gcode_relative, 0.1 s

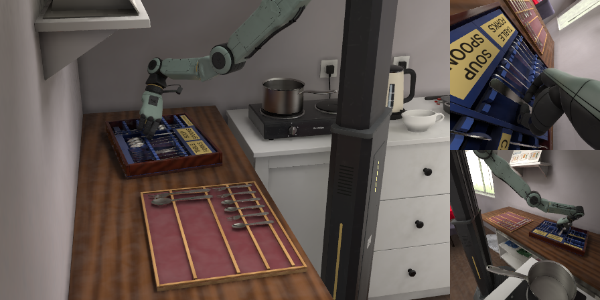R 673 10 45, 29 13 -95, -57 82 -6, 0, tips 23 43 129, 25 67 130, 8 54 76, -14 52 68. Base. Camera -508 1581 813, 44 -81 -39, -88 -48 0

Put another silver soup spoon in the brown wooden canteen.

G91 G1 X0.2 Y-0.1 Z-0.6 A0.0 B0.0 C0.0 S0.3
M100 (index) 0.0 1.0 0.0
